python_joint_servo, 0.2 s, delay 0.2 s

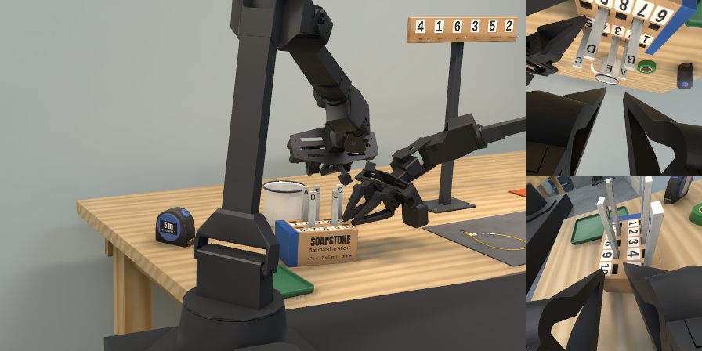R joints 45 53 59 64 48 89, 431 89 71, -11 83 -55, 99 13 0, 24. L joints 53 10 113 -73 37 100, 443 161 166, 81 -11 -58, 13 99 0, 22. Camera -803 823 498, 89 -40 -24, -40 -91 3
right.servo_j([0.780, 0.923, 1.029, 1.125, 0.832, 1.560])
right.gripper.move(0.024)
left.servo_j([0.921, 0.168, 1.974, -1.278, 0.652, 1.737])
left.gripper.move(0.022)

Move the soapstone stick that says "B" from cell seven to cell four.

left.servo_j([0.935, 0.156, 2.043, -1.351, 0.655, 1.837])
